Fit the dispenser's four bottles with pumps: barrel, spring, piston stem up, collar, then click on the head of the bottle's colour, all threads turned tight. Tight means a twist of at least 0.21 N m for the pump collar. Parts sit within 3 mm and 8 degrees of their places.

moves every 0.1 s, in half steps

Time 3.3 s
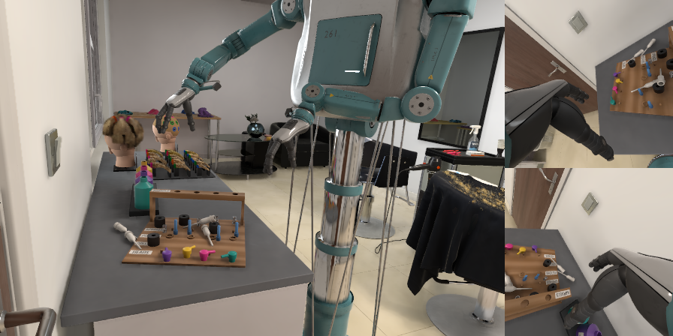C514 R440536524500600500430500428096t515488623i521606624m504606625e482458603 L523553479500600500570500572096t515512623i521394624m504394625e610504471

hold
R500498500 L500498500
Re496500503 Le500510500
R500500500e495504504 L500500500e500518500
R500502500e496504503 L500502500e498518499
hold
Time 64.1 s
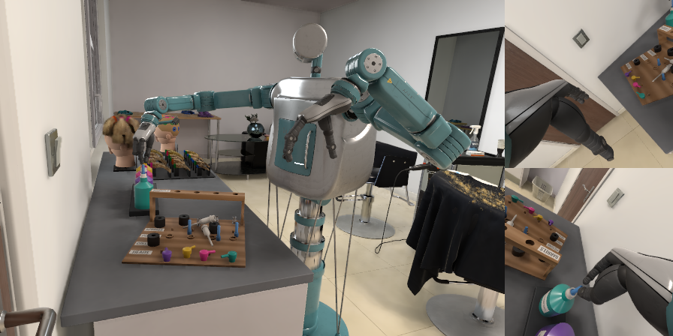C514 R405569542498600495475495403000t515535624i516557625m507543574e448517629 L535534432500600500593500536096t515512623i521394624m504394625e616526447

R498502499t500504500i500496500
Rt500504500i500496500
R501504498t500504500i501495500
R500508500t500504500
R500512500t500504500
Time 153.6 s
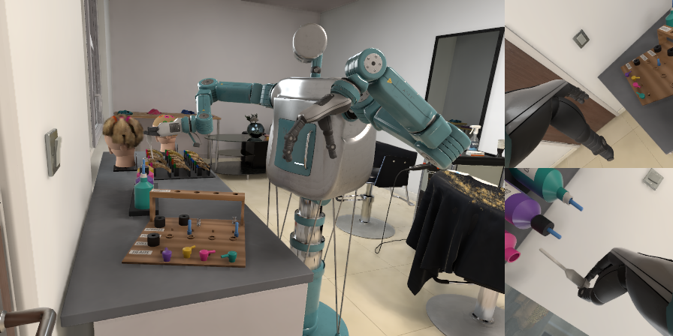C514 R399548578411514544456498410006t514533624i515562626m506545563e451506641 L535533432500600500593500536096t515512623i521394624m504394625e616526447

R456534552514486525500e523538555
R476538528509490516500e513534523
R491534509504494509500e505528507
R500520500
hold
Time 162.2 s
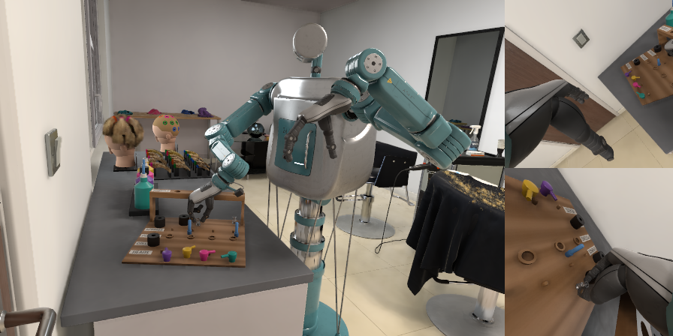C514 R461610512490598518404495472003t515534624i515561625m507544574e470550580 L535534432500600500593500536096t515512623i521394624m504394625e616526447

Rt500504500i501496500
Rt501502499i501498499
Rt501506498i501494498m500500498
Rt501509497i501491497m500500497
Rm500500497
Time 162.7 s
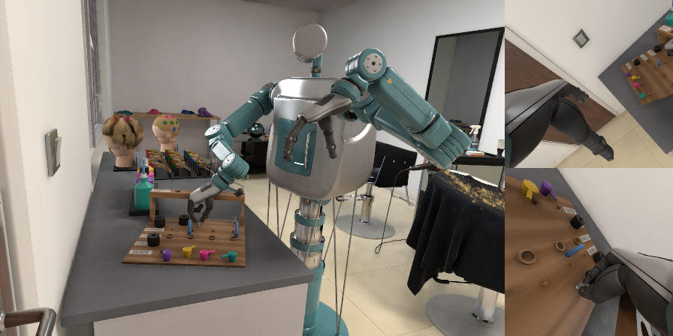C514 R461610512490598518404495472001t515536624i516559625m507544572e470550580 L535534432500600500593500536096t515512623i521394624m504394625e616526447

Rt501509497i501491497m500500497
Rm500500497
R500498500m500500497
R501488498m500500497
R501472494
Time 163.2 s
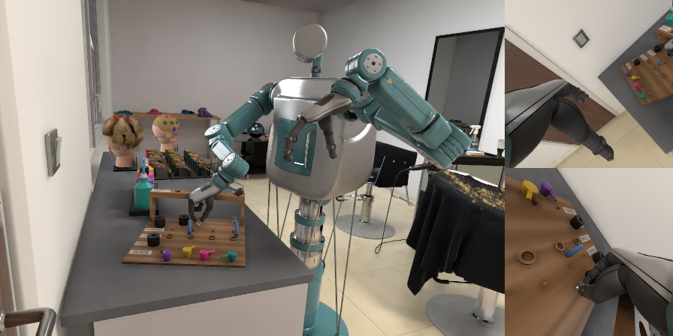C514 R461610512490598518404495472000t516536624i516559625m507544568e470550580 L535534432500600500593500536096t515512623i521394624m504394625e616526447

R500452484m500500497
R501434473e491466475
R502416462499500497500m500500497e493456467
R498404462498500495500e492454468
R483402482497502494500e481454490
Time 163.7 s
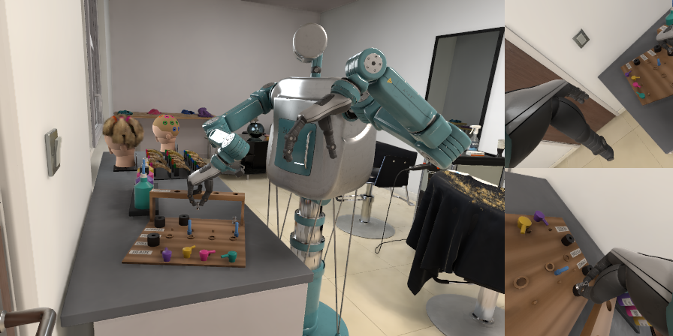C514 R461590505491598517404497472000t516536624i516559625m507544564e467541574 L535534431500600500593500536096t515512623i521394624m504394625e616526447

R465410511497500494500m500501499
R447430544497500494500
R436454568497500494500
R431468579498500495500
R429472582498500495500e455484592
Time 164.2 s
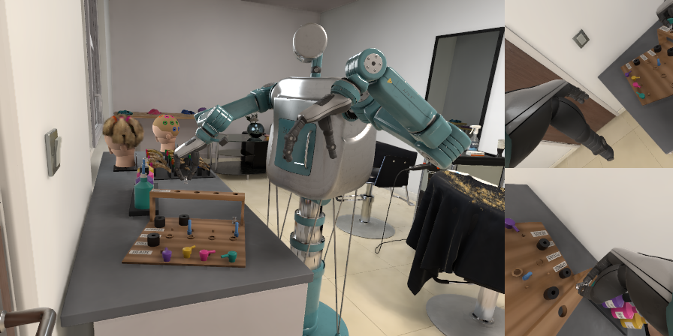C514 R447573517497599514404501472001t516536624i516559625m507545563e456534588 L535534432500600500593500536096t515512623i521394624m504394625e616526447

R431476583497500494500e462480596
R431476583497500494500
R431480583499500493500
R431482583499500493500
R429484582498500495500
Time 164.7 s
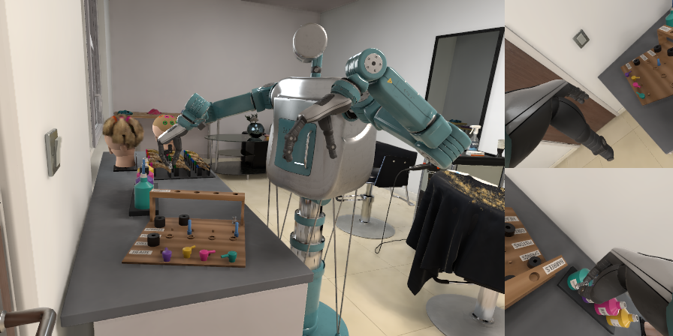C514 R429567539503599511404506472001t516536624i516559625m507545563e450530613 L535534432500600500593500536096t515512623i521394624m504394625e616526447

R430486585497500494500
R429490587497500494500e502476585
R427492586498500495500
R428494584497502496500
R430496585496502495500
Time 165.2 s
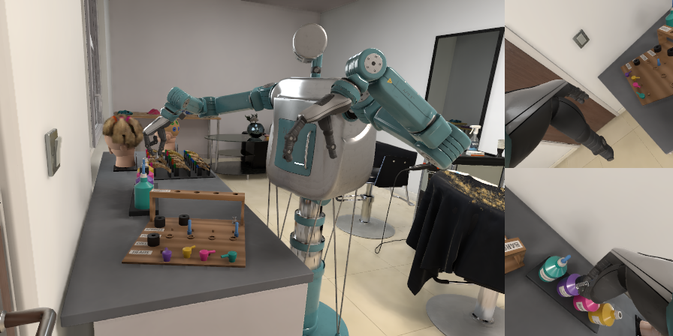C514 R410564562508599509405510472001t516536624i516559625m507545563e451524635 L535534432500600500593500536096t515512623i521394624m504394625e616526447

R430496585497500494500
R431500583497500494500
R440514570497500496500
R453528554497500496500
R474534531
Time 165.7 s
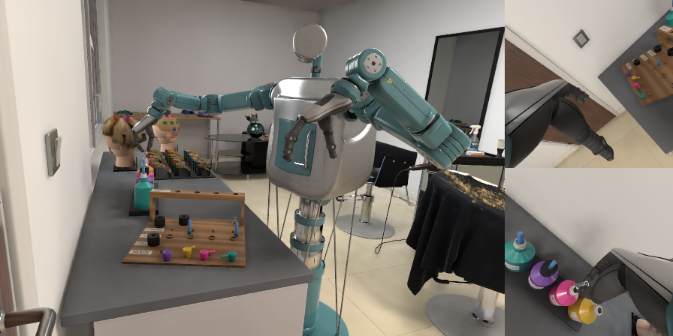C514 R394567582513599506405514471001t516536624i516559625m507545563e454522645 L535534432500600500593500536096t515512623i521394624m504394625e616526447

R492534511
R499520502500500500500
hold
R501500498
hold
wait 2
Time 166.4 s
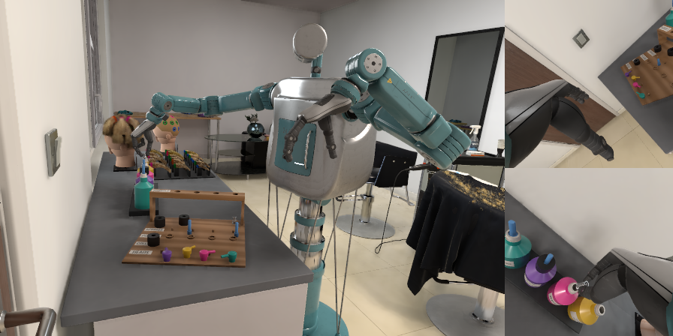C514 R393571584514599505405515471001t516536624i516559625m507545563e455524646 L535534432500600500593500536096t515512623i521394624m504394625e616526447

R501506498503498499500
R502514496504498497500
R499516497
R500514500
R500510500
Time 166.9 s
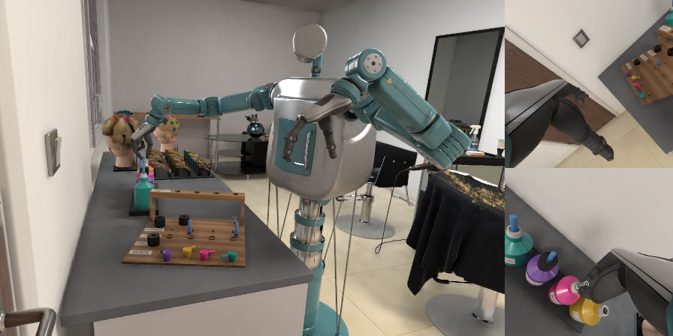C514 R393574583515599507406516471001t516536624i516559625m507545563e455525644 L535534432500600500593500536096t515512623i521394624m504394625e616526447

R500508500t499508497
R497506501
R496504503
R496502503
R497502501501500503500
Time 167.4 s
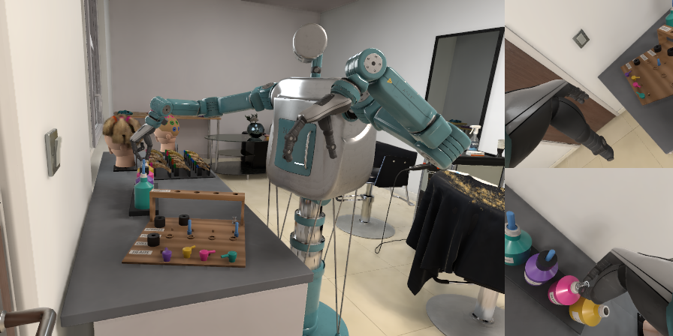C514 R392576584515599507406516471001t515536623i516559625m507545563e455525644 L535534432500600500593500536096t515512623i521394624m504394625e616526447

R503504499507500513500e502494505
R509504496512500524500
R512504495513500532500
R513506493513500530500
R509504496508500518500t501509498
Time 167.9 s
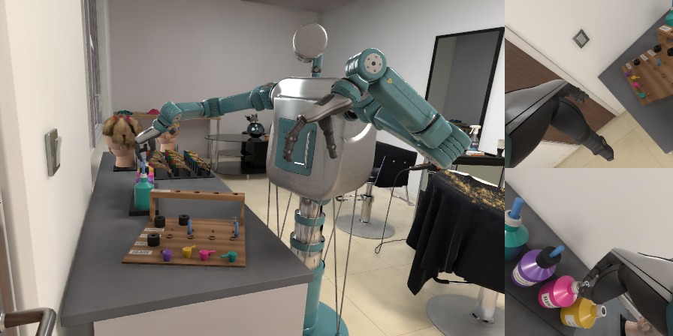C514 R394577583493598517404498471001t515536623i516559625m507545563e456525646 L535534432500600500593500536096t515512623i521394624m504394625e616526447

hold
hold
R500500500500500500500
hold
R500500500
hold
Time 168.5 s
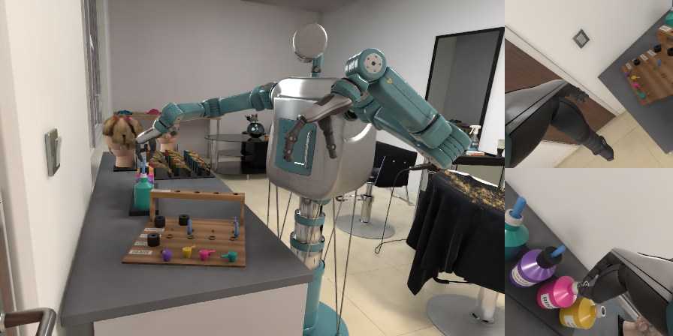C514 R394577583491598518404497471001t515536624i516559625m507545563e456526646 L535534432500600500593500536096t515512623i521394624m504394625e616526447

hold
R500504500
R500508500
hold
hold
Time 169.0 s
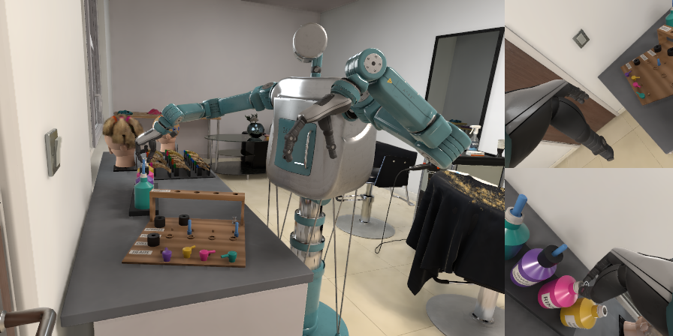C514 R394578583491598518404497471001t515536624i516559625m507545563e456526646 L535534432500600500593500536096t515512623i521394624m504394625e616526447

hold
Rt501504499i501495499
Rt500501500i500499500
Rt500499500i500501500
Rt500498500i500501500
Rt500498500i500502500
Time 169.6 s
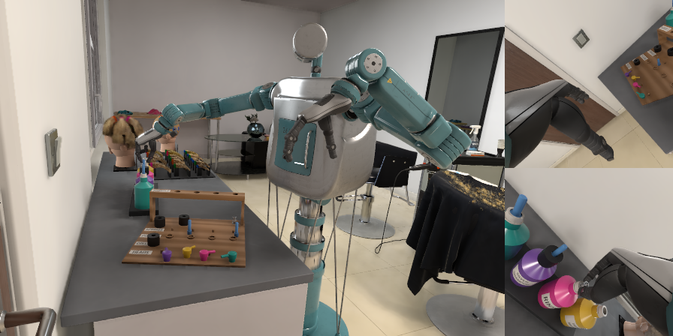C514 R394578583491598518404497471004t515534624i516561625m507545563e456526646 L535534432500600500593500536096t515512623i521394624m504394625e616526447

Rt500497500i500503500
Rt500497500i500504500
Rt500496500i500502500m500498503
Rt500496500i499501500m500498505
Ri499501500m499498508
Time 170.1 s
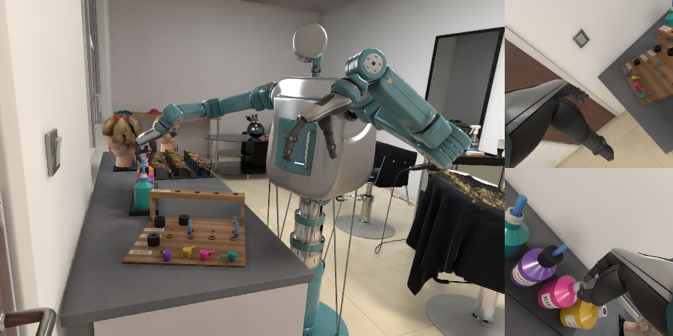C514 R394578583491598518404497471009t515530624i516564625m507543566e456526646 L535534432500600500593500536096t515512623i521394624m504394625e616526447

Rm499500504
Rm500500502
Rm500500502
hold
Rm500500502
R503492499m500500502
R504478497498500499500
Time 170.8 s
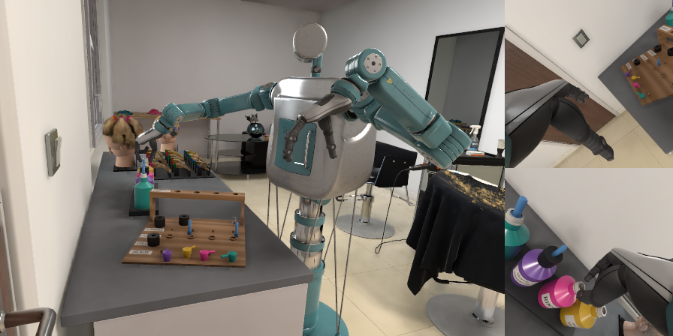C514 R394577583491598518404497471011t515528624i515566625m506542572e456526646 L535534432500600500593500536096t515512623i521394624m504394625e616526447

R520474488491496495500m500501502
R544484474481488490500
R560498464474484486500
R566504463470482484500
R566506461470482484500
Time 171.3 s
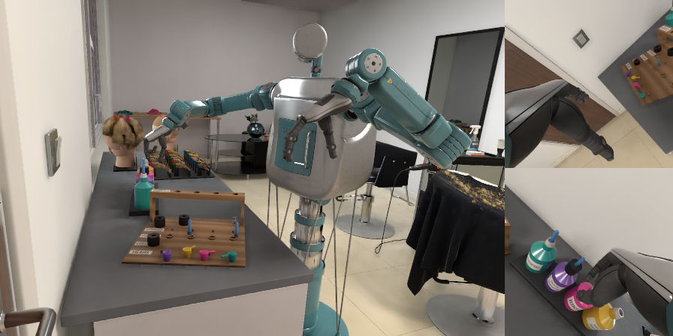C514 R406574575499600499408499462011t515528624i515566625m507543574e459524652 L535534432500600500593500536096t515512623i521394624m504394625e616526447

R566506461468482483500
R565508460469482481500
R565510460469482481500
R563514459471482482500
R565520460472482480500
